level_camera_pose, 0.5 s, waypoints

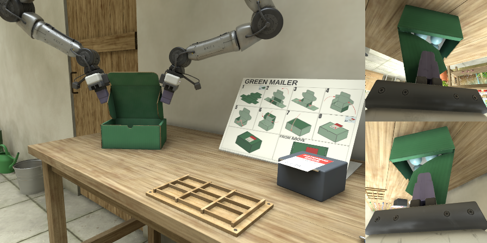R -311 112 1095, 33 94 -2, 7 0 100, 0. L -66 112 1075, -34 94 4, -8 1 -100, 0. Base. Camera 291, 0 18 98, 100 0 0
R422528524533594498507500600000 L484528519466594504492501400000 B500500500

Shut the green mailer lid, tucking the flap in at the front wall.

R423534519534594497508500600000 L482534513466594503492501400001
